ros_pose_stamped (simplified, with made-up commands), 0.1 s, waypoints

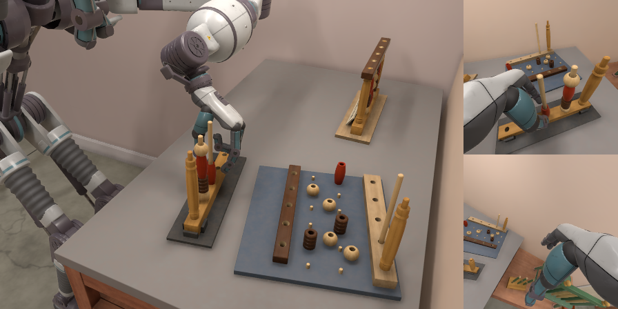R 644 -392 512, 0 0 -100, 100 0 0, 119, tips 21 -14 152, 30 130 154, 6 130 155. L 631 -36 90, -1 -39 -92, -97 -22 10, 18, tips 21 -31 153, 23 -85 155, 9 -53 90. Base. Camera 1012 -674 627, -38 73 -57, 89 46 0
right_pose: {position: {x: 0.6441, y: -0.3916, z: 0.5118}, orientation: {x: 0.707, y: 0.707, z: -0.002, w: 0.000}}
right_gripper: {position: 0.1190}
right_thumb: {thumb_x: 0.0213, thumb_y: -0.0136, thumb_z: 0.1519}
right_index: {index_x: 0.0300, index_y: 0.1296, index_z: 0.1536}
right_middle: {middle_x: 0.0057, middle_y: 0.1303, middle_z: 0.1545}
left_pose: {position: {x: 0.6310, y: -0.0360, z: 0.0899}, orientation: {x: 0.772, y: -0.604, z: 0.119, w: 0.160}}
left_gripper: {position: 0.0181}
left_thumb: {thumb_x: 0.0212, thumb_y: -0.0306, thumb_z: 0.1530}
left_index: {index_x: 0.0228, index_y: -0.0850, index_z: 0.1545}
left_middle: {middle_x: 0.0091, middle_y: -0.0531, middle_z: 0.0896}
base: {forward: 0.0000, left: 0.0000, turn_left: 0.000}

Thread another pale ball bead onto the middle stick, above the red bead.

right_pose: {position: {x: 0.6430, y: -0.3906, z: 0.5117}, orientation: {x: 0.707, y: 0.707, z: 0.000, w: 0.000}}
right_thumb: {thumb_x: 0.0212, thumb_y: -0.0135, thumb_z: 0.1519}
left_pose: {position: {x: 0.6481, y: -0.0089, z: 0.1223}, orientation: {x: 0.743, y: -0.639, z: 0.113, w: 0.165}}
left_gripper: {position: 0.0186}
left_thumb: {thumb_x: 0.0212, thumb_y: -0.0306, thumb_z: 0.1525}
left_middle: {middle_x: 0.0081, middle_y: -0.0534, middle_z: 0.0922}
base: {forward: -0.0003, left: 0.0002, turn_left: 0.000}
